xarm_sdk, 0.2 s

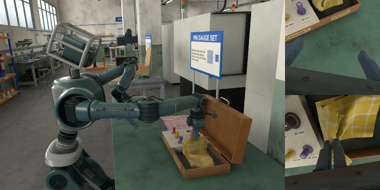R 600 -165 121, 0 14 -99, -5 -99 -14, 6. L 346 -58 188, 53 -42 -74, -63 -78 -2, 110. Base. Camera 210 -1159 634, 13 96 -26, 99 -14 -5
right.set_servo_cartesian([600.1, -164.6, 121.0, -171.8, 0.5, -3.0])
right.set_gripper_position(48)
left.set_servo_cartesian([346.2, -58.0, 188.3, -178.7, -42.4, -40.0])
left.set_gripper_position(850)
base.move(0.0, 0.0, 0.0)

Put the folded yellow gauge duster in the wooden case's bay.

right.set_servo_cartesian([599.9, -177.4, 111.9, -169.0, 0.7, -3.3])
right.set_gripper_position(42)
left.set_servo_cartesian([346.2, -58.1, 188.3, -178.6, -42.4, -40.1])
base.move(0.0, 0.1, 0.0)
